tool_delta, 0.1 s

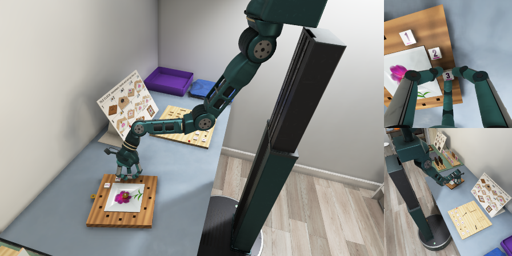R -210 811 694, 0 100 0, 66 0 75, 21, tips 0 -21 152, 16 9 151, -16 9 152. Base. Camera 857, 5 60 80, 100 -9 0

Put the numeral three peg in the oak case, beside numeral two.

R500500501500500500485t500509496i494493496m507492496
